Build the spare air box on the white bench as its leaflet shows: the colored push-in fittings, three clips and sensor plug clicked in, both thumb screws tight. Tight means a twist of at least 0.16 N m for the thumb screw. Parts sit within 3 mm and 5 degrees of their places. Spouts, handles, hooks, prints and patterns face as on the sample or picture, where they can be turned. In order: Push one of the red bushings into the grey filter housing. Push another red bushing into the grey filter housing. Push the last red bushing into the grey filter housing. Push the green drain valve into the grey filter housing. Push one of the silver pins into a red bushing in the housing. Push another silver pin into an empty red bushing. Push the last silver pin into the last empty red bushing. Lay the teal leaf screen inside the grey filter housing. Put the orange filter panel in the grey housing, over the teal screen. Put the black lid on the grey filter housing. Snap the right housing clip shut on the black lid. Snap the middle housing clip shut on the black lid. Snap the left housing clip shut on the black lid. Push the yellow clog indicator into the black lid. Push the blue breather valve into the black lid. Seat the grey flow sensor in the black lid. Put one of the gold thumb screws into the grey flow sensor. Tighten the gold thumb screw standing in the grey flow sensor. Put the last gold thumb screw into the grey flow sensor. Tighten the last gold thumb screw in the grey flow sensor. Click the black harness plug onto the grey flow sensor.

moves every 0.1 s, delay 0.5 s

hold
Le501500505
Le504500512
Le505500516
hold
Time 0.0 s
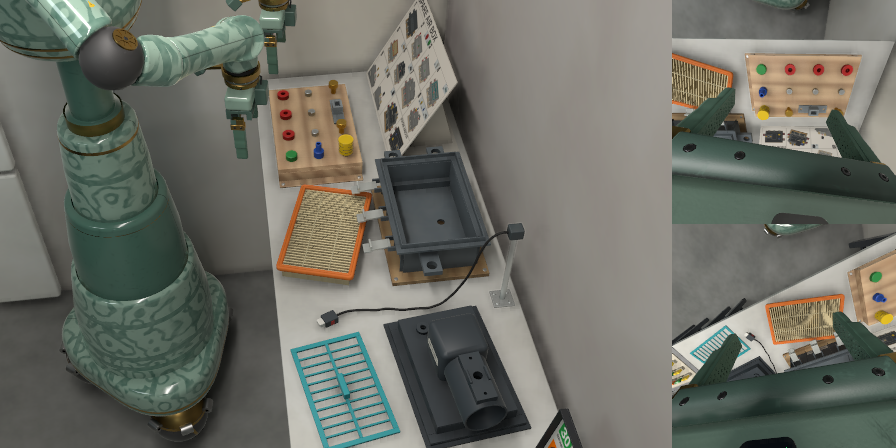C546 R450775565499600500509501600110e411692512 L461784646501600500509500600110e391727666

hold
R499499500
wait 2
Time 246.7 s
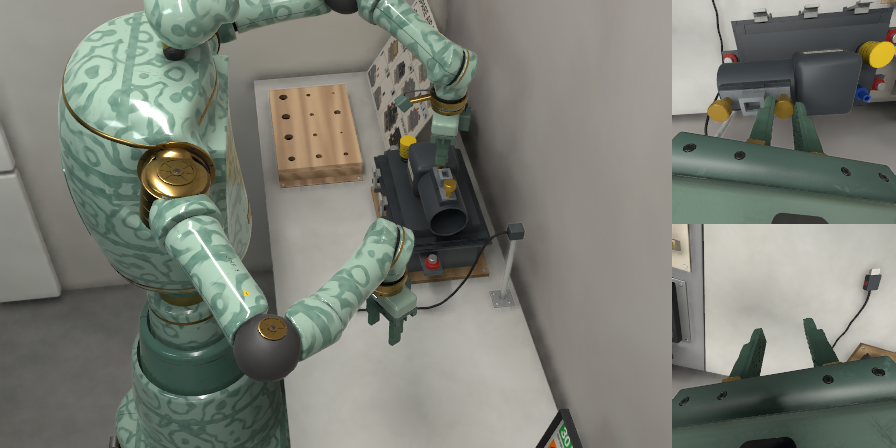C546 R513815479500600499439501580046e469749423 L545791568500600500545500589022e498731622

L499499500499557501500
L499499500499557501500
L499499499499557501500
L499499499500557501500
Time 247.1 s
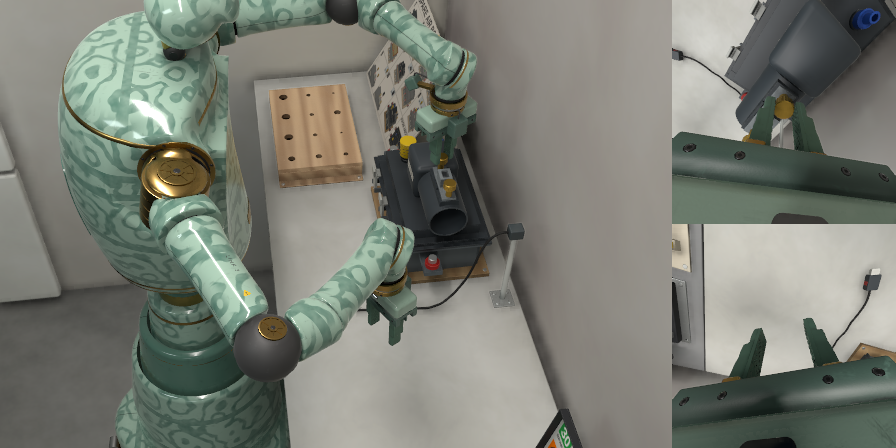C546 R513815479500600499439501580046e469749423 L545791568500600500593500536022e498738623

L499499500500557500500
L499499500500558500500
L499499500500558500500
L499499500500557500500
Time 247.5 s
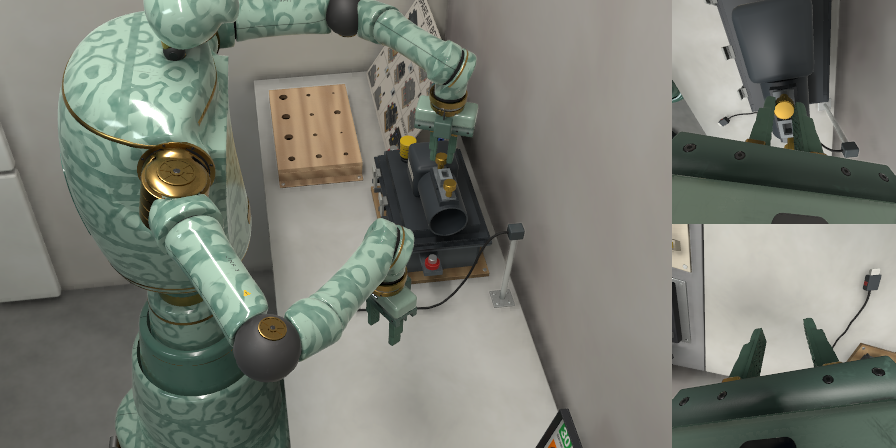C546 R513815479500600499439501580046e469749423 L545791568500600500585500447022e499744622

L499499500500557500500
L499499500499557500500
L499499500499557500500
L499499500499557500500
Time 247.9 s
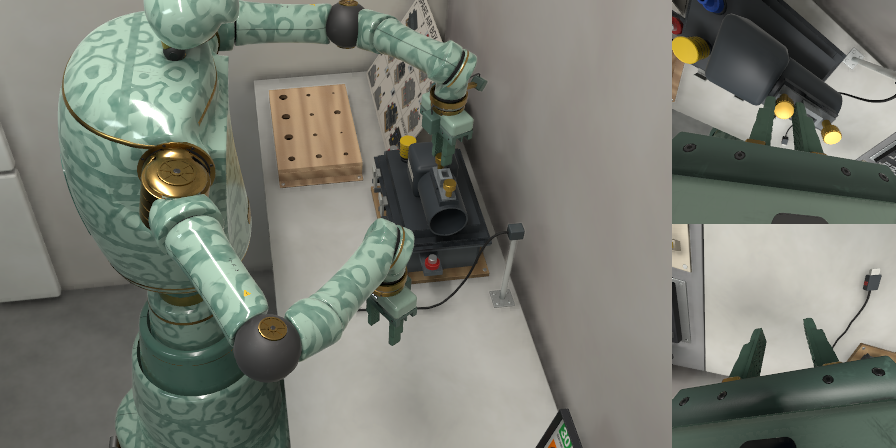C546 R513815479500600499439501580046e469749423 L545791568500600500528500404022e498750621

L499500500499554500500e500506496
L499499500499535501500
hold
hold
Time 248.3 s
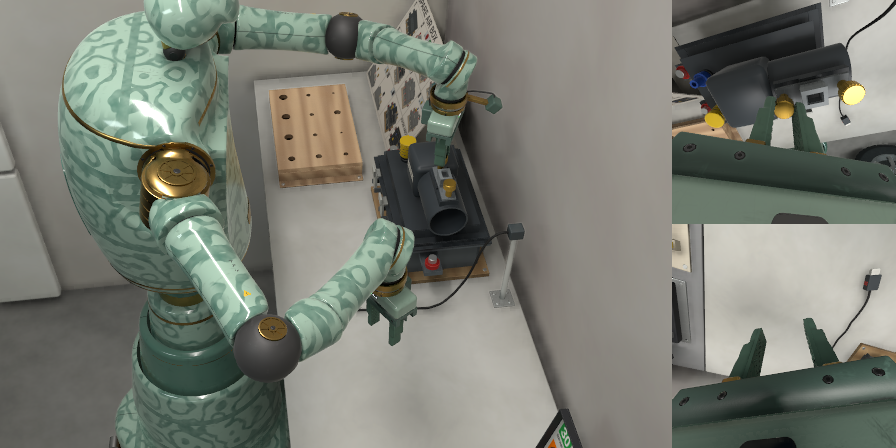C546 R513815479500600499439501580046e469749423 L545791567500600500448500414022e498755618

hold
L499499501500500501510
hold
hold
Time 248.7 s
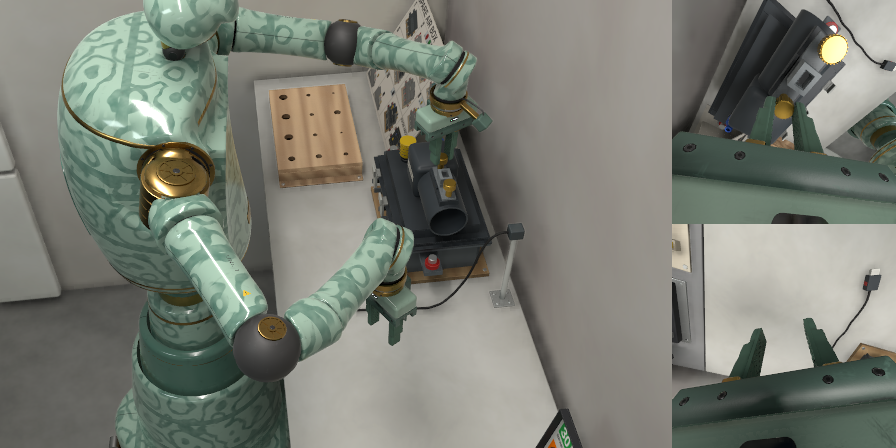C546 R513815479500600499439501580046e469748423 L545791567500600501413500451022e498757617

L499500500
L500500500500488500500
L500500499500467500500
L499499500500451500500
L499499500500445500500
